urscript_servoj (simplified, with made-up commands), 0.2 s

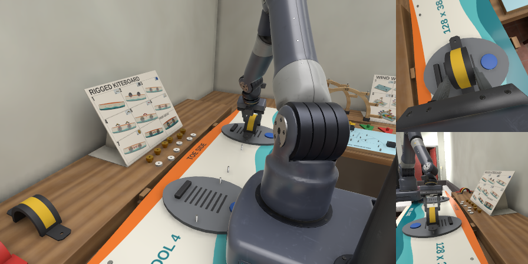R joints 63 49 89 -42 21 64, 270 -519 92, -1 -50 -87, -100 0 1, 53. Torso joints 594. Base. Camera 83 482 477, 37 -83 -42, -91 -42 3
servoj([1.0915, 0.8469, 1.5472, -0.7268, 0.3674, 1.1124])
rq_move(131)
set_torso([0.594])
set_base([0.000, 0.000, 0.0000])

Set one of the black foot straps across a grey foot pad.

servoj([1.0920, 0.8577, 1.5480, -0.7492, 0.3581, 1.1360])
rq_move(154)
